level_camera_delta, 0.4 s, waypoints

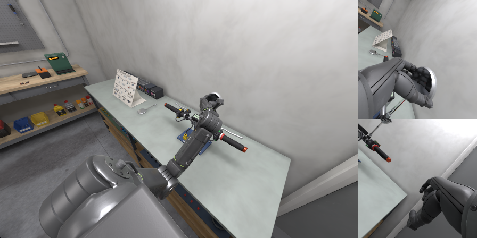R 385 533 16, 30 77 56, 37 -64 67, 31, tips 12 9 91, 13 69 91, 5 36 62, -8 34 55, -18 32 50. L 176 315 526, 72 17 68, 69 0 -73, 78, tips 14 7 104, 18 -84 106, 4 -83 105, -10 -79 102, -24 -89 84. Base. Head 43 40. Camera 692, 0 64 77, 100 0 0

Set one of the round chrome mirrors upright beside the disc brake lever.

R500500500500500500499t500500500i500500500m500500500l500500500 L499501502500534500485t501467500i498521503m499513500r500500500l500501501 B500500500
